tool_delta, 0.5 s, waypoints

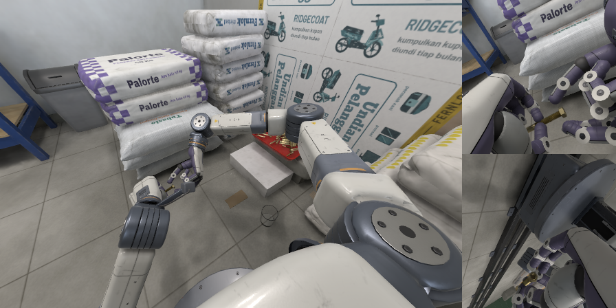R -183 422 295, -76 26 -59, 62 55 -56, 24, tips 15 27 124, 24 66 125, 7 66 125, -10 40 66, -21 39 60. L -220 436 276, -3 91 42, 64 34 -69, 0, tips 18 -34 107, 19 -50 108, 7 -45 63, -10 -43 56, -22 -41 51. Base. Head -32 44. Camera 836, 0 69 72, 100 0 0

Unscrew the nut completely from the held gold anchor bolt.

R500499500501499626501t500500500i500500500m500500501r500500499l499500499 L500500499500500500500t502488495i503514488m500500500r500500500l501501500 B500500500
